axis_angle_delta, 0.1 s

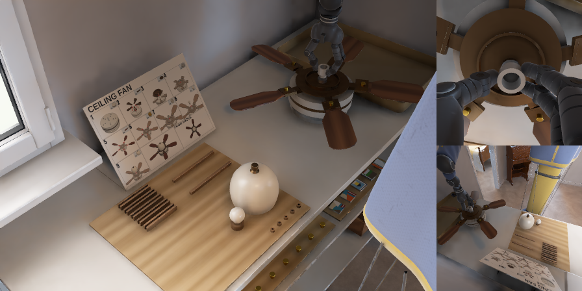R 868 -399 976, -1 1 -100, -89 -47 1, 30, tips 0 -26 177, 15 26 178, -15 27 178. Base. Camera -250 747 1996, 64 -39 -66, -55 -84 -3

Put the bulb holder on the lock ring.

position: 0.0 -0.1 -0.1; rotation: 0.00 0.00 -1.00 25.0; gripper: 1.5; thumb: 0.0 0.7 -0.1; index: 0.0 -0.6 -0.1; middle: 0.0 -0.7 -0.2
base: 0.0 0.0 0.0
